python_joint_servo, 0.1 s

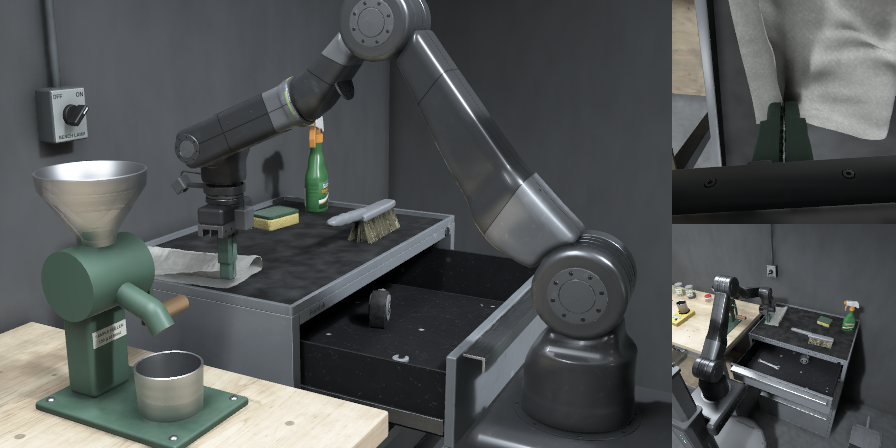R joints -4 47 66 0 67 -6, 658 -26 185, 0 0 -100, 17 -99 0, 2. Torso joints 485. Camera -150 1022 598, 48 -84 -25, -87 -49 -1
arm.servo_j([-0.067, 0.823, 1.146, -0.002, 1.173, -0.103])
arm.gripper.move(0.002)
torso.move(0.485)

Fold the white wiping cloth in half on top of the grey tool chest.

arm.servo_j([-0.085, 0.815, 1.160, -0.002, 1.167, -0.085])
arm.gripper.move(0.005)
